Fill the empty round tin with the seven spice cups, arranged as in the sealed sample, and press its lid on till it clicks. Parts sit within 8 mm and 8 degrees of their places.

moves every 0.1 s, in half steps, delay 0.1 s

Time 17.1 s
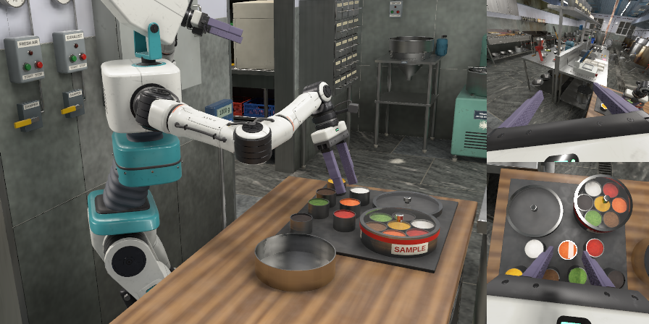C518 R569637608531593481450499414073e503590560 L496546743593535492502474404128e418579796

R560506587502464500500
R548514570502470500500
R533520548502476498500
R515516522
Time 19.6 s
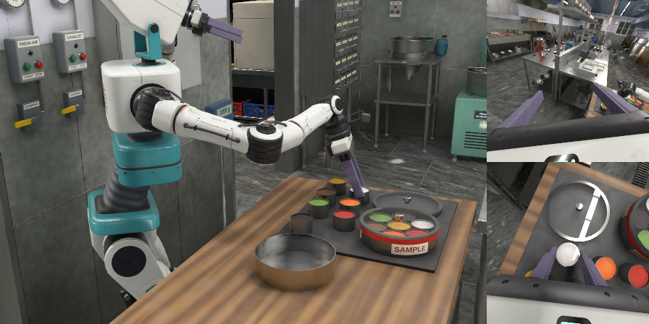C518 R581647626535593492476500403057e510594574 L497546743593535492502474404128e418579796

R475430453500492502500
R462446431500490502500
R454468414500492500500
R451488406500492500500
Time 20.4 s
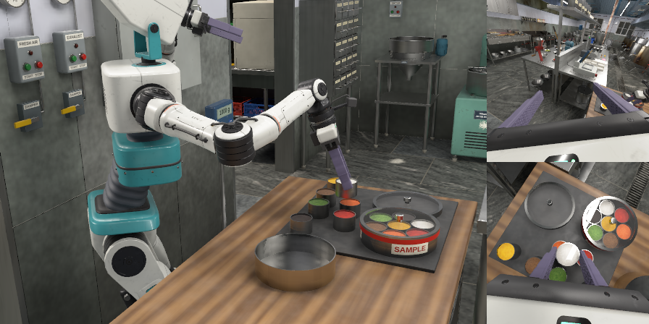C518 R565632596536593496489500401056e491586545 L497546743593535492502473404128e418579796

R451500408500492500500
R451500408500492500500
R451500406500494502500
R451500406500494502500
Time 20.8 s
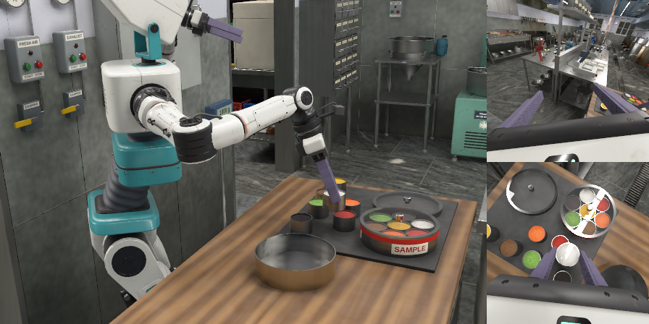C518 R554632575536593498494500400056e470579532 L497546743593535492502473404128e418579796

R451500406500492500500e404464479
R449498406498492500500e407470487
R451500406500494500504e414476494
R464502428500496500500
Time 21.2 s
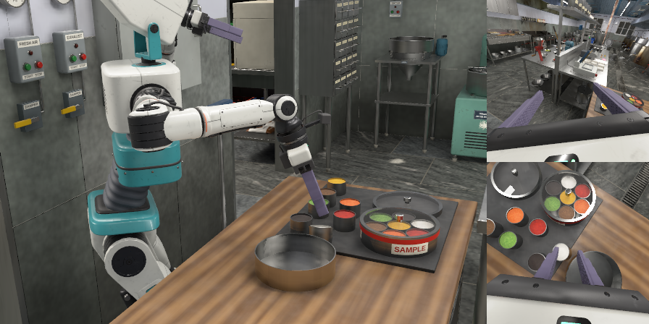C518 R543631554536593500500500400047e448571527 L496546743593535492502474404128e418579796

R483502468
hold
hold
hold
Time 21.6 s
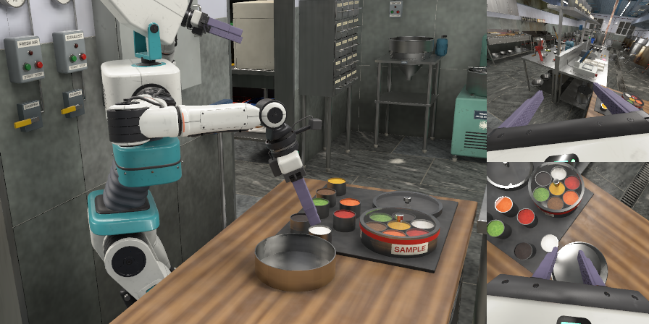C518 R538632545537593501502500400051e440569527 L496546743593535492502473404128e418579796

R509508521500488500512
R518516542500476502521
R522524554500468502500
R522528558498464502500
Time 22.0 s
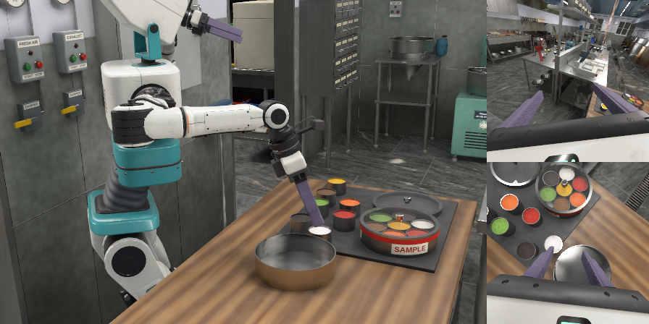C518 R540633550536593504511500401072e443569527 L496546743593535492502474404128e418579796

R517530550498466502500
R513528537500472502500
R509518519500484500500
hold
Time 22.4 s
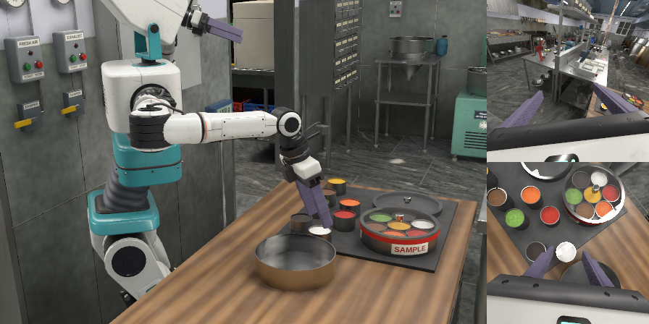C518 R544640560532594512535500406072e451572527 L497546743593535492502474404128e418579796

hold
hold
R500516500
R500532500
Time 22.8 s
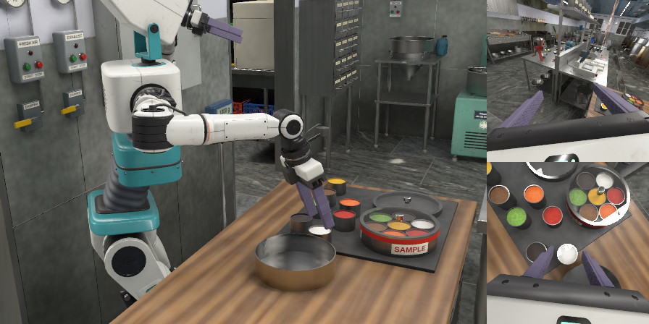C518 R544641561532594512537500407072e452572528 L496546743593535492502474404128e418579796

R500538500
R500534500
R498522500
hold
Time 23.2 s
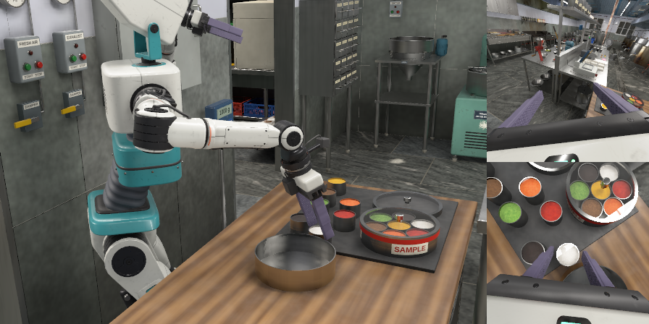C518 R544648561532594512537500407072e453572528 L496546743593535492502474404128e418579796

hold
R500500500500500500479
hold
hold
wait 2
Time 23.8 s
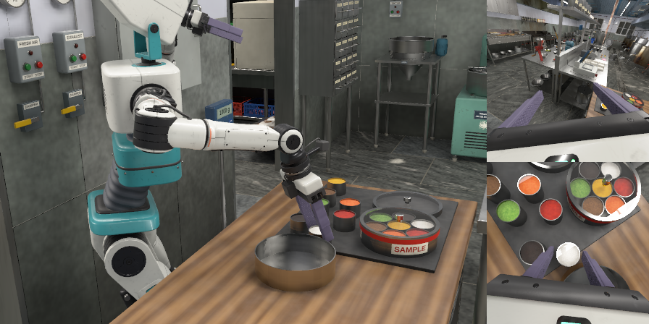C518 R544649561532594512537500407072e453572528 L496546743593535492502474404128e418579796

hold
hold
hold
R500476498500504500490
R499452496500508500500
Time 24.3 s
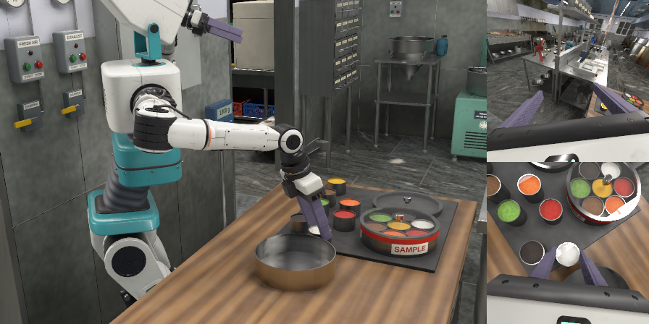C518 R544649561532594512537500407057e453572528 L496546743593535492502474404128e418579796

R496430486500514500500
R488422469500520500500
R472444443500520500500e455492496
R461474421500520500500
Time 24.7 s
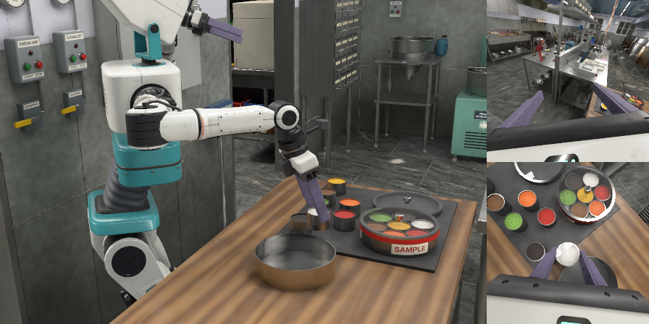C518 R542634556534594508525499403056e449571527 L497546743593535492502473404128e418579796

R457494409502520500500
R457504411500518502500
R466514430498516502500
R478520455498514500500
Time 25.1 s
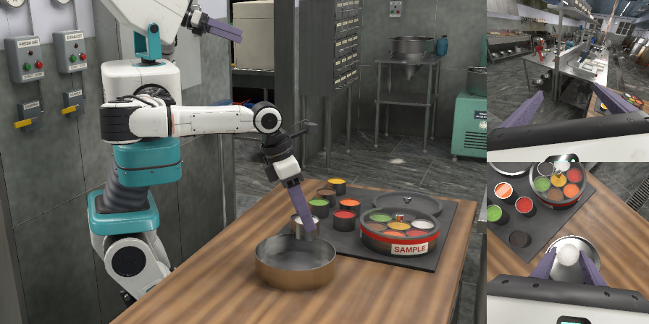C518 R533633537534594504511500401056e436568527 L496546743593535492502474404128e418579796

R489514477
R495504495500502500500
hold
hold
